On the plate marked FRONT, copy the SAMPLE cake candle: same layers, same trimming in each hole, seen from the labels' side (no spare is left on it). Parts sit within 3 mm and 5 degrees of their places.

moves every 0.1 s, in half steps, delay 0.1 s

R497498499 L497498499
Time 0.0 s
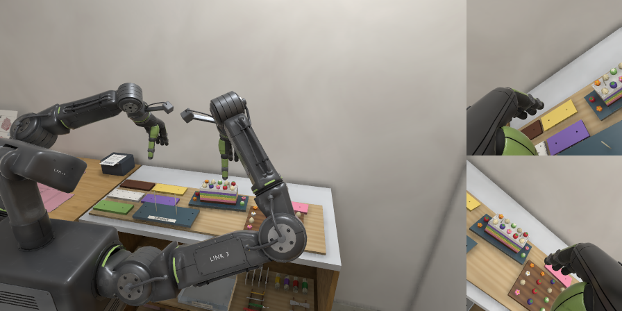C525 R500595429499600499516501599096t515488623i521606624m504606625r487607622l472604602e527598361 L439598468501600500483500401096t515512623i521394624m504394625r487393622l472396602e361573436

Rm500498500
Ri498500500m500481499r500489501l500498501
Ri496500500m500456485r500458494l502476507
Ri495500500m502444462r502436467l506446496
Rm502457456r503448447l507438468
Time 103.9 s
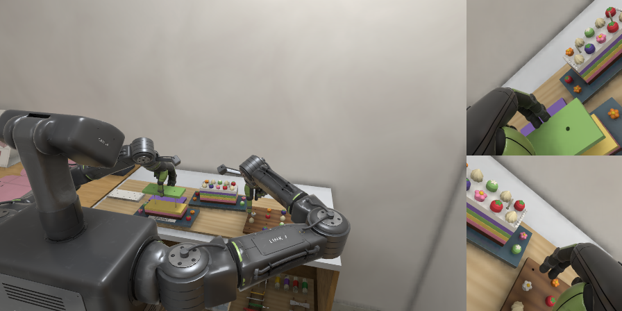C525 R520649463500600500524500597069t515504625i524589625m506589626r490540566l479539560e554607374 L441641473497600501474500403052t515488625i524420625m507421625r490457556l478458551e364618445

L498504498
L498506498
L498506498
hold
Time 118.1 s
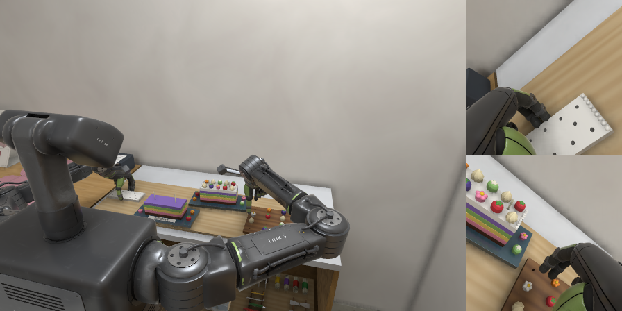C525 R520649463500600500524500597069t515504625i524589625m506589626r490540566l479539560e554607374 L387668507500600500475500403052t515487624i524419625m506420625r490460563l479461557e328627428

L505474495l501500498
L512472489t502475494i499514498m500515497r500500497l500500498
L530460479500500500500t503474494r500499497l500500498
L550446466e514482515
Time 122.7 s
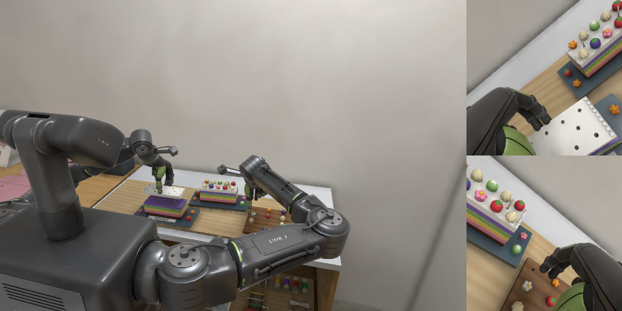C525 R520649463500600500524500597069t515504625i524589625m506589626r490540566l479539560e554607374 L438640475500599486476486404044t515484625i523424625m506425625r489457556l478458551e362617445

L498506498
hold
hold
hold
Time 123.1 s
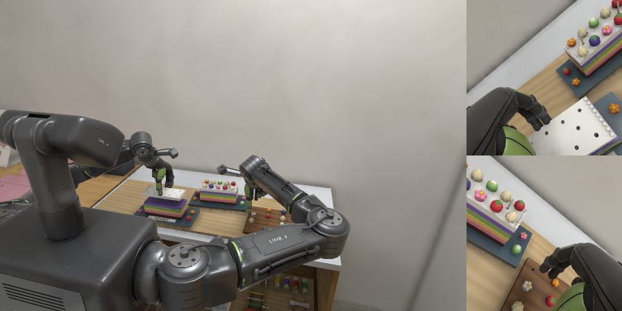C525 R520649463500600500524500597069t515504625i524589625m506589626r490540566l479539560e554607374 L438642475500599486476486404044t515484625i523424625m506425625r489457556l478458551e362618445

L498516498
L498532498t502472493i500510499
L498532498
L498522498t502479496i500508499m499509498
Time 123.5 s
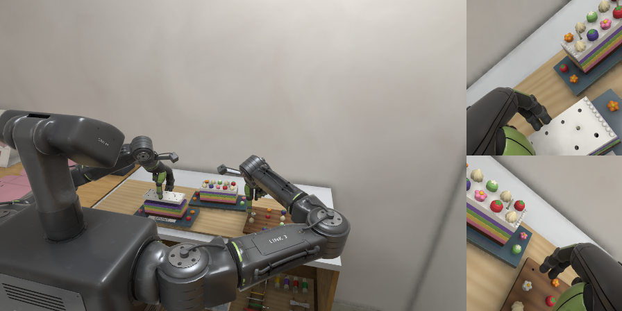C525 R520649463500600500524500597069t515504625i524589625m506589626r490540566l479539560e554607374 L438647475500599486476486404044t515484625i524424625m506424625r489457556l478458551e361620444

L498510498t501493499i499503499m500504499
L500504498t500501500i499499500m500499500
Lt500503500i499497500m500497500
Lt500505500i500495500m500495500
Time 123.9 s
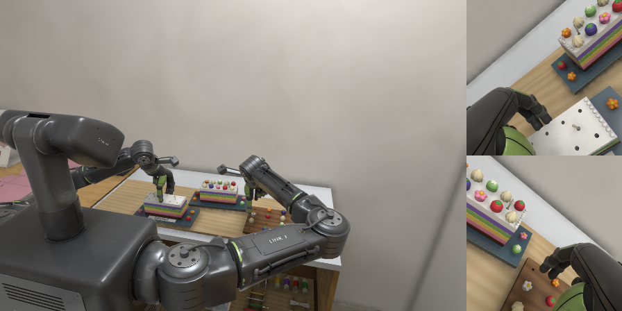C525 R520649463500600500524500597069t515504625i524589625m506589626r490540566l479539560e554607374 L438649475500599486476486404047t515485625i523423625m506423625r489457556l478458551e361622444

L498498498t500514499i500486500m500486500r500502504l501502503
Lt500512499i500490500m500490500r500501504l500501503
Lt500507500r500502507l501502506
Lt500500501r500500504l500500503
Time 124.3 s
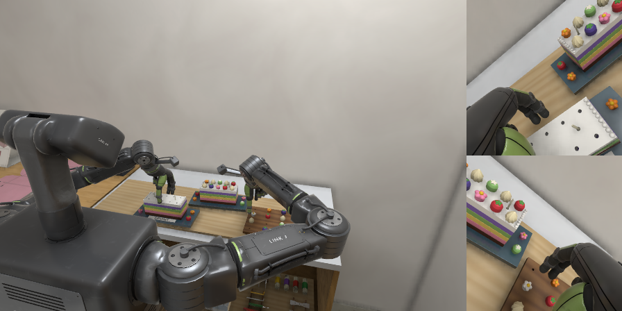C525 R520649463500600500524500597069t515504625i524589625m506589626r490540566l479539560e554607374 L438649475500599486476486404070t515497624i523411625m506412625r490458559l478460554e361622444

Lt500498500r500500504l500500503
Rt500498500i499504500m500492498 Lt500498500r500500502l500500502
Rt500492500i496509500m499476488 Lr500500502
Rt500487499i494514499m499459466 Lr500500502
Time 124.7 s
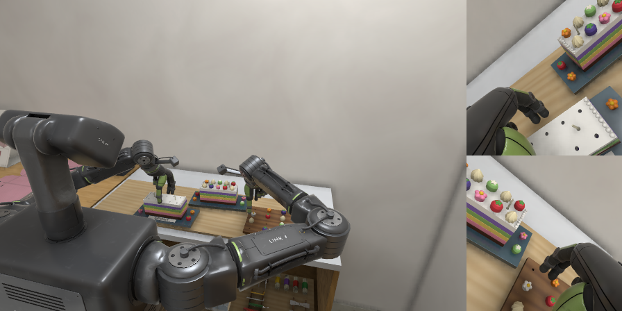C525 R520649463500600500524500597069t515504625i523591626m506584624r490540566l479539560e554607374 L438649475500599486476486404069t515495624i523411625m506412625r490459564l478460558e361622444

Rt500486498i493513498m500466458 Ll501500501
Rm501480463 Lr500501501
Rt500495499i497503499
Rm501499492 Lr500501501l500501501
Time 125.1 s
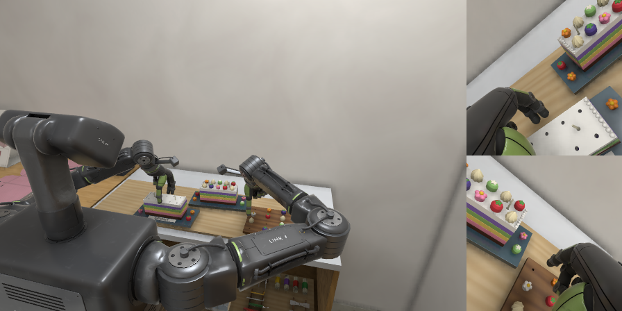C525 R520649463500600500524500597071t515489623i516606624m506544577r490540566l479539560e554607374 L438649475500599486476486404069t515495624i523411625m506412625r490459566l479460559e361622444

Rm500500497
hold
R498502498t500510502i500490502 L496496499
R498520498500494500500t500517502i500483502 L489484498502502500500
R499542496500486500500t500516501i500484501 L477474497
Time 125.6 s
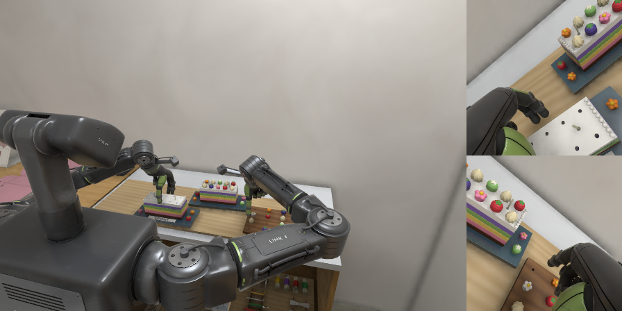C525 R520649463500600500524500597069t515489623i515604624m506544575r490540566l479539560e554607374 L438649475500599486476486404069t515495624i523411625m506412625r490460566l478461560e361622444

R499546496500484500500t500511500i500488500e504512491 L446472496502500500500
R500536498502488500500t500510500i500489500 L415476497504500499500
R498518498502494500500t500513500i500488500 L399480496506500499500
Rt500512500i500488500 L395484497e410492463
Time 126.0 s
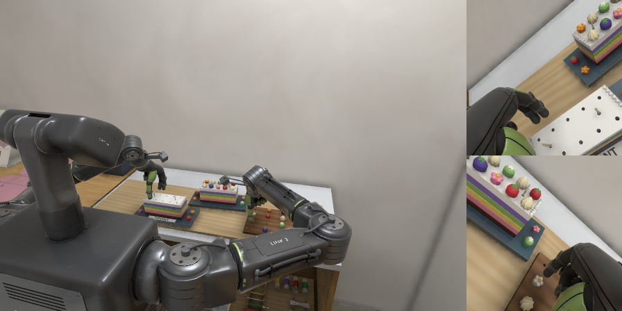C525 R520658462500600500514500599042t515507625i515585625m506544574r490540566l479539560e554610372 L427644475500599488476489404069t515495624i523411625m506412625r490460566l478461560e351621442

Rt500510500i500488500 L395482497504500501500e410488457
Rt500509500i500489500 L397482497506500501500e413488450
Rt500509500i500495500 L397486497504500501500
Rt500501499i500497499 L395484497504500499500
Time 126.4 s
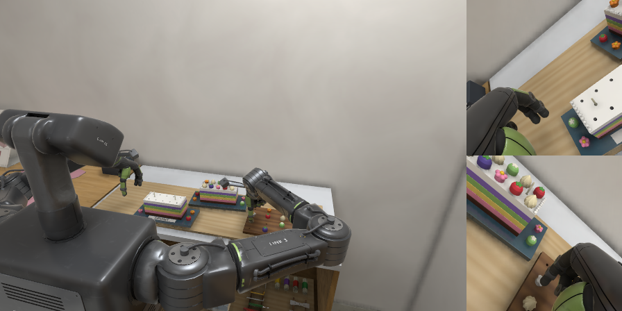C525 R520659462500600500513500599021t515521625i515570626m506544574r490540566l479539560e555610372 L405641476500600492476493403069t515495624i523411625m506412625r490460566l478461560e331619433

Rt501509498i501488497m500500498r500500498l500501499 L395484497504500499500
Rt500504499i500495499m500499500r500499500 L395484497504500501500
Rt501513497i501489497m500500498r500500498l500501498 L395484497506500501500
Rt499499501i499506502m500500501r500500501l501500501 L399484496
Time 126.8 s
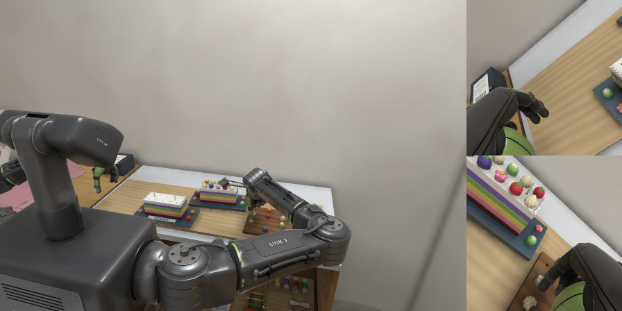C525 R520659462500600500513500599008t516529623i516561624m506543573r490540565l478539559e555610372 L379637476500600496476497403069t515495624i523411625m506412625r490460566l478461560e310614413

Rt500503500i500498500m500500499r500501500l501500500 L407486497504500499500
Rt499494502i499507502m500500502r500500501l500500501 L417488496504500501500
Rm500500501 L440490497504500501500
L465492498
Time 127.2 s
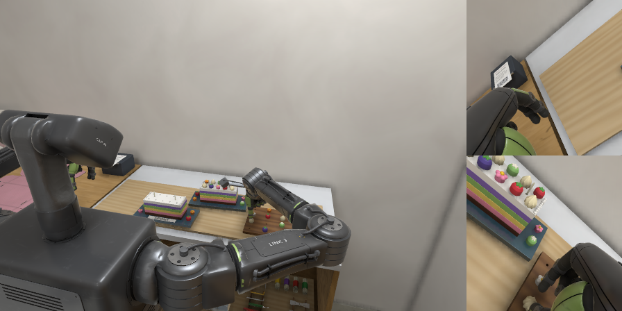C525 R520659462500600500513500599008t515530624i516563625m506543574r490540566l479540559e555610372 L359635476499600500476500403069t515495624i523411625m506412625r490460566l478461560e302609399

L485496499
hold
hold
hold
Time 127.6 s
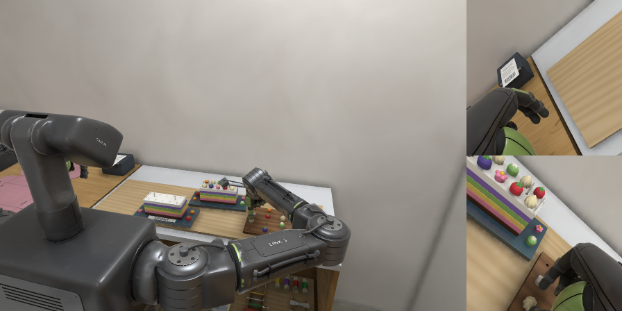C525 R520659462500600500513500599012t515528625i515565625m506544574r490540566l478540559e554610372 L356634476500600500475500403069t515495624i523411625m506412625r490460566l478461560e302609398

hold
hold
R502498498
R503498497 L503498497
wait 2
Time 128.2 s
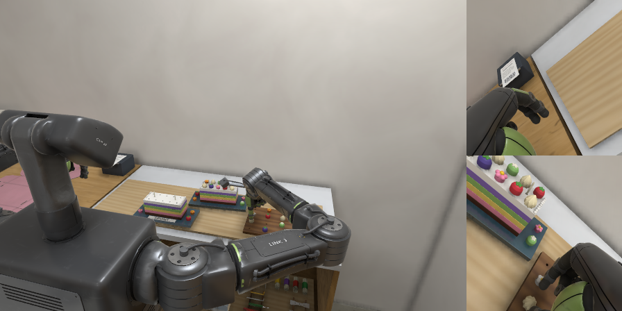C525 R520659462500600500513500599012t515528625i515565625m506544574r490540566l478540559e555610372 L356634476500600500476500403069t515495624i523411625m506412625r490460566l478461560e302609398

hold
R500506498498504500500
R500514498498508500500
R499522496
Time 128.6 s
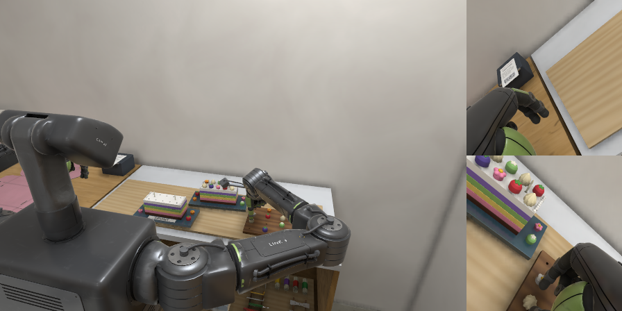C525 R520660462500600499515501599012t515528625i515565625m506544574r490540566l478540559e554610372 L356634476500600500476500403069t515495624i523411625m506412625r490460566l478461560e302609398

R499524496500502500500
R502516498
R502508498
hold
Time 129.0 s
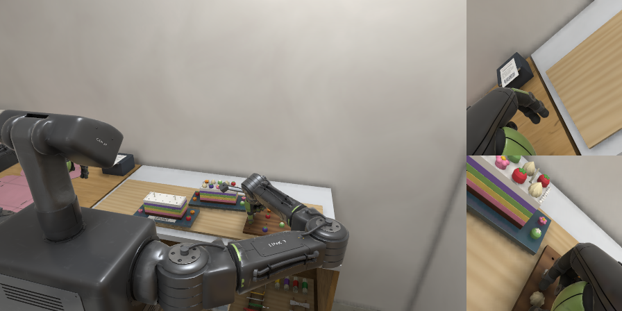C525 R520665462500600499517501599012t515528625i515565625m506544574r490540566l478540559e554612372 L356634476500600500476500403069t515495624i523411625m506412625r490460566l478461560e302609398

R500500498
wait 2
Rt500507500i500496500
R502498498
Ri500495500
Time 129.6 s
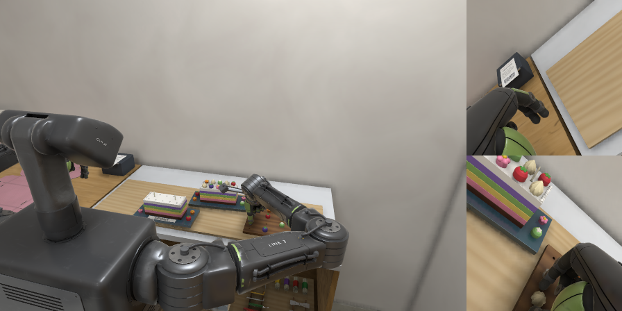C525 R520665462500600499517501599011t515528625i515565625m506544574r490540566l478540559e554613372 L356634476500600500476500403069t515495624i523411625m506412625r490460566l478461560e302609398

Ri500495500
Rt500503499i500497499m500500499
R502500500m500500498r500500498l501500498
Rt501504499m500500497r500500497
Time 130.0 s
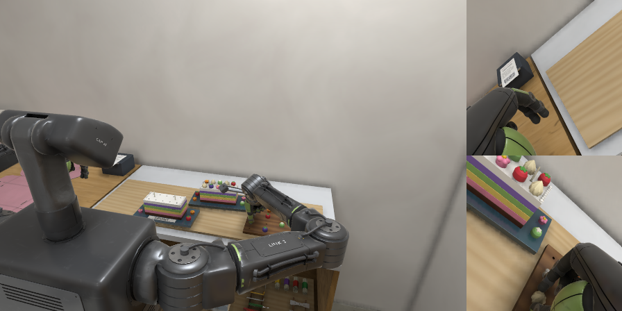C525 R520665462500600499517501599005t515532625i515561626m506544574r490540566l478540559e554613372 L356634476500600500476500403069t515495624i523411625m506412625r490460566l478461560e302609398

Rm500500497
hold
hold
R502496498
R500494498
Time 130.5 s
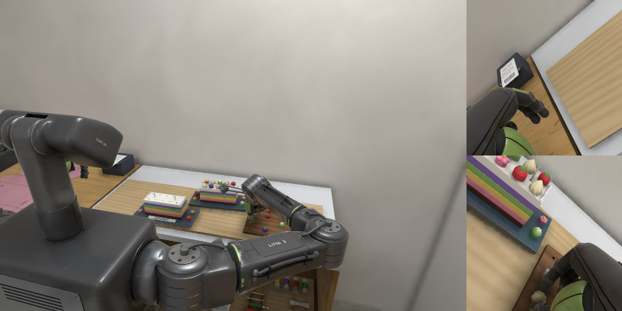C525 R520665462500600499517501599005t515533625i515562625m506544571r490540563l479540557e554613372 L356634476500600500476500403069t515495624i523411625m506412625r490460566l478461560e302609398

R500488498
R500482498t500503499m500500499r500501499l500500499 L499496496
R498472498
R487464499
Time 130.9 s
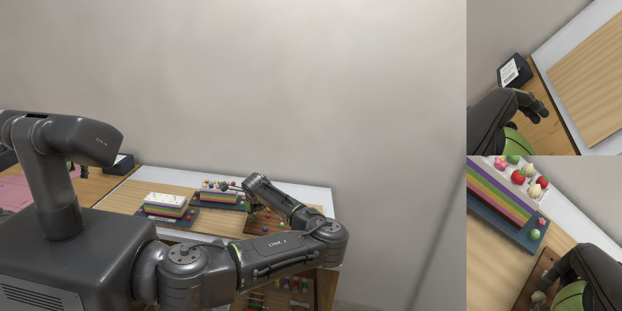C525 R520663462500600499517501599005t515533625i515562625m506544570r490541563l479540557e554611373 L356634476500600500476500403069t515495624i523411625m506412625r490460566l478461560e301609398

R458464505
R430468510e478482546
R409470513
R399470515
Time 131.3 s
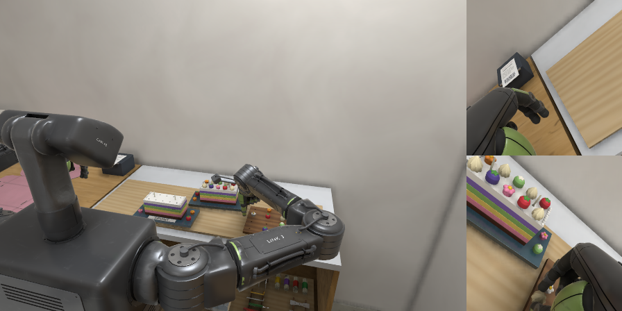C525 R509655464500600499517501599005t515533624i515562625m506544570r490541562l479540556e550608381 L356634476499600500476500403069t515495624i523411625m506412625r490460566l478461560e302609398

R397472515
R399470515 L502498498
R399470515e445484564
R398472513e435478564
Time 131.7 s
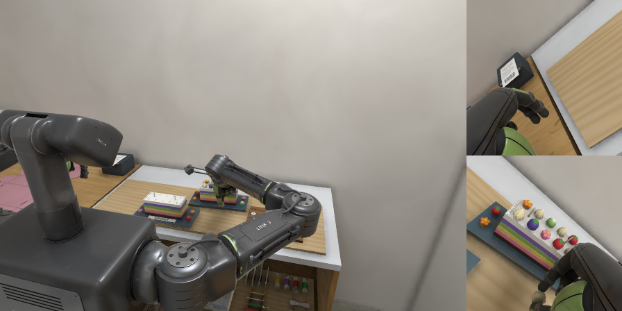C525 R487650468500600499517501599005t515533624i515562625m506544570r490541562l479540556e539606396 L356634476500600500476500403069t515495624i523411625m506412625r490460566l478461560e301608398

R398472513 Le498500502
R402474512500498500500
R409472513
R420482510
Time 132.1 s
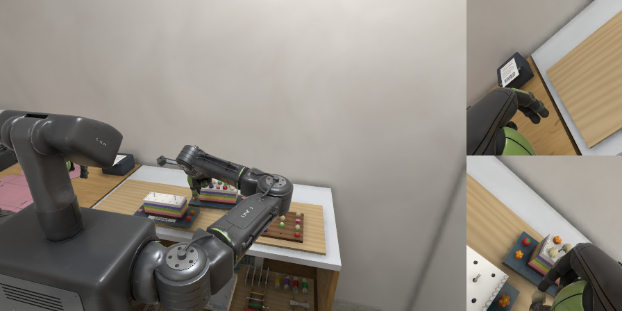C525 R465644472501600499516501599005t515533624i515562625m506544570r490541562l479540556e523602409 L356634476500600500476500403069t515495624i523411625m506412625r490460566l478461560e301608398

R444492507
R466502504
R488504501
R500500498
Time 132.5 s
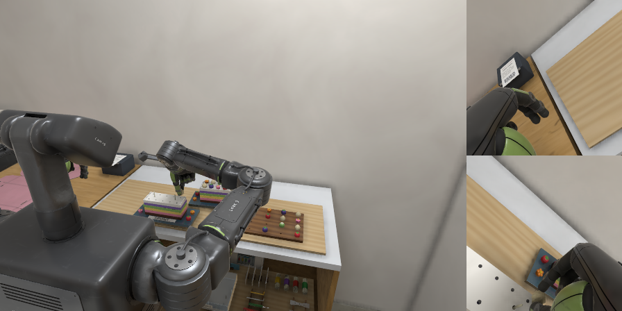C525 R454643475501600499516501599005t515533624i515562625m506544570r490541562l479540556e516601413 L356634476500600500476500403069t515495624i523411625m506412625r490460566l478461560e302608398

hold
hold
hold
R499500496500498500500
R501502496500496500500
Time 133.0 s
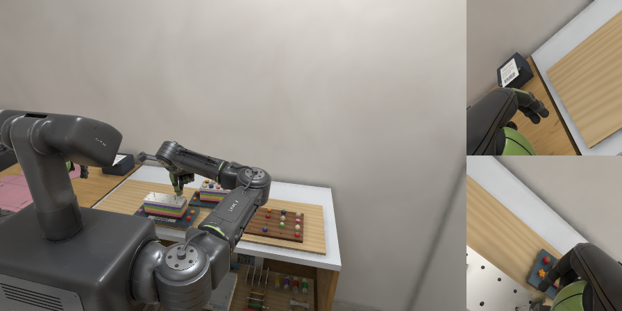C525 R454643475501600499516501599005t515533624i515562625m506544570r490541562l479540556e516601413 L356634476500600500476500403069t515495624i523411625m506412625r490460566l478461560e301608398

R501504496
R502506498
R502508498
R502506498
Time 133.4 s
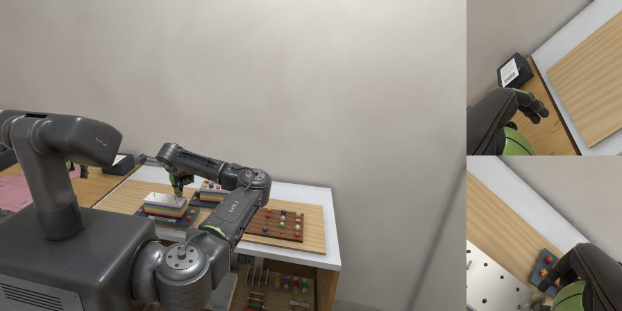C525 R454645474501600499514501599005t515533624i515562625m506544570r490541562l479540556e516603413 L356634476500600500476500403069t515495624i523411625m506412625r490460566l478461560e301608398

R502506498
R502506498
R503504497
R503502497t499502499
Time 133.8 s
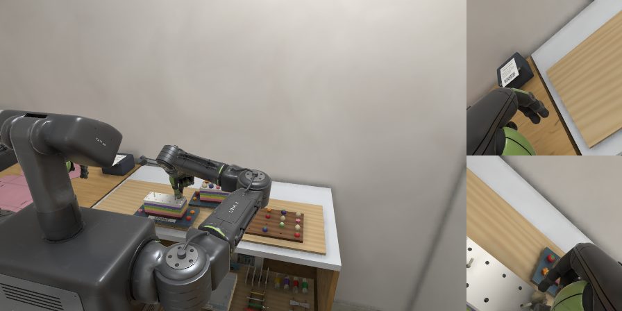C525 R454646474501600499515501599005t515533624i515562625m506544570r490541562l479540556e516603413 L356634476500600500476500403069t515495624i523411625m506412625r490460566l478461560e301608398

R502500498t500501500i500499500
R502500498t500499500i500501500
Rt501497500i500503500
Rt501496500i500504500
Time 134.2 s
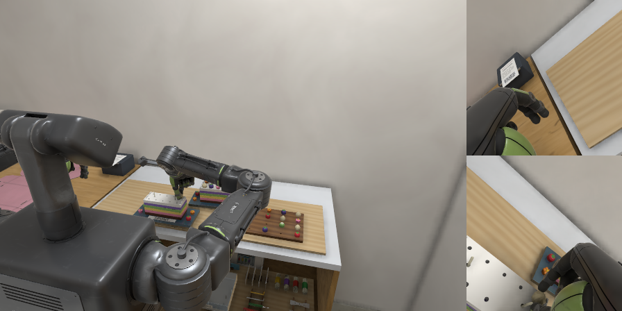C525 R454647474501600499515501599007t515531625i515563625m506544570r490541562l479540556e517604412 L356634476500600500476500403069t515495624i523411625m506412625r490460566l478461560e301608398

Rt500497500
Rt500497500m500500502r500500502l500500501
Rl500500502
Rm500500503
Rr500500502l500500502
Rm500500502
